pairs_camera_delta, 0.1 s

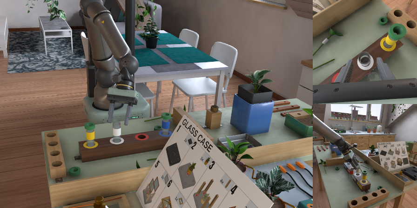R -144 64 1282, -17 97 -18, -97 -13 19, 54. Camera 711, 4 -91 -41

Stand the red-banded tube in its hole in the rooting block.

position x=-1 y=-22 z=+12 rotation rx=-1.2 ry=-2.1 rz=-0.9
